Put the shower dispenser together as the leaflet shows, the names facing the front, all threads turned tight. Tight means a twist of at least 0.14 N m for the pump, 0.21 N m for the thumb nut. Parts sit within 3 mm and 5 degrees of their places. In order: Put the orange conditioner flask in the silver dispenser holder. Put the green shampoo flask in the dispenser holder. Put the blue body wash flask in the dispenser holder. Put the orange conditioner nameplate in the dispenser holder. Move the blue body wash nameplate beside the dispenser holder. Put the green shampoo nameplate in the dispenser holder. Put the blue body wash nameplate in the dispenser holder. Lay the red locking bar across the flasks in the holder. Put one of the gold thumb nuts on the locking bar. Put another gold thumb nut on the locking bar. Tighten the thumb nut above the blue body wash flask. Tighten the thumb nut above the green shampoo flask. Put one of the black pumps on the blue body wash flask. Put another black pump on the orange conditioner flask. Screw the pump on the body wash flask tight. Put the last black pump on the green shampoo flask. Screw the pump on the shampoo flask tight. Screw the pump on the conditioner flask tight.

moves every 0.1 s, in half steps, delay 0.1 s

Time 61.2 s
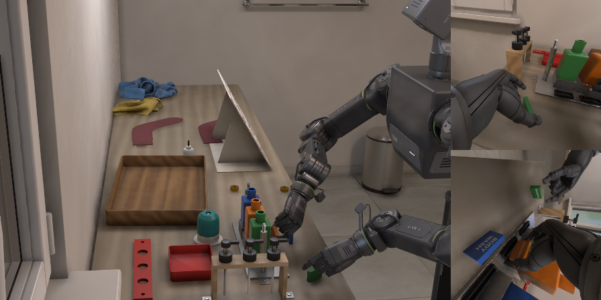C520 R537698626430571502512514402025t512514605i512565605m505538553r491536547l482535542e576663720 L558697588455571555577500563042t513498605i512424605m505464562r491466556l482467550e626643515

R500502502 L502538502t500496500i500504500
R502506500 L502532502t500497500i500504500
R502506500 L502520502500502500500t500497500i500504500
R504506500 Lt500497500i500504500
R504504500500502498500 L502502500t500497500i500505500
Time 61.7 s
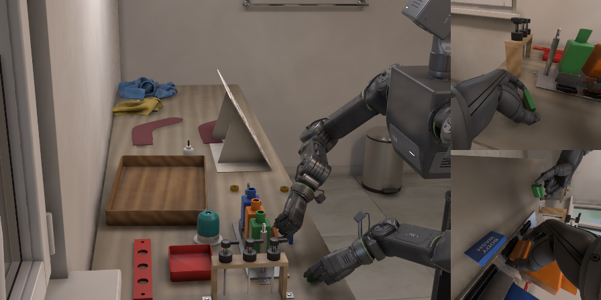C520 R537699626430571504510515402025t512514605i512565605m505538553r491536547l482535542e576664719 L558703588456571555578500563033t513493605i512431605m505464562r491466556l482467550e625645516

R506502498500502492500 L502500500t500496500i500505500
R500502498502504478500 Lt500496500i500505500
R494500498500504466500 Lt500496500i500506500
R490502500496504464500
R490504504488504470500 Lt500490499i501510498m500500498r500500498l501500498
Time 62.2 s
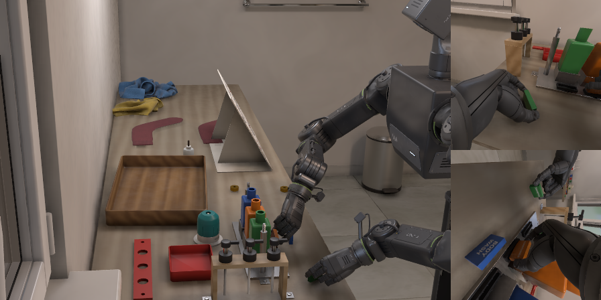C520 R537700625439579505510514402025t512514605i512565605m505538553r491536547l482535542e574663718 L558703588456571555578500563027t513490605i512436606m505464562r491466556l482467550e625645516

R494504506484502480500 L502494502t501483497i502516496m500500497
R498506508482500490500 L502488502500502500500t501483497r500500497l501500498
R500506508484500496500 L500468508500520500500t501481497i502517496m500500497l500500498
R500506506488500498500 L498450518500542500500r500500498
L498448542500572500500t501482497m500500497r500500498l500500498
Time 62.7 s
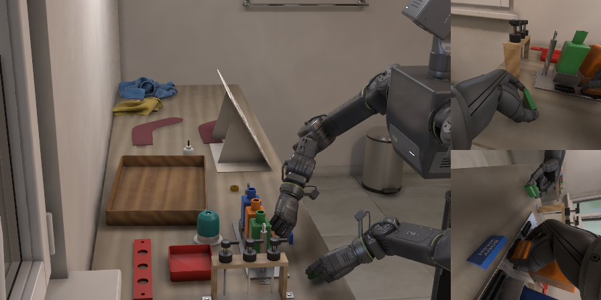C520 R536701626448586498510503401025t512514605i512565605m505538553r491536547l482535542e574661721 L558701589459571557581500559025t513488604i513437605m505463558r491466553l482467547e625644515

L499456566500594500500r500500498
L499470576502598500500e456456494
L499480572502588502500m500500498r500500498l500499498e438462501
L499486556502568502500
L500490540502550502500
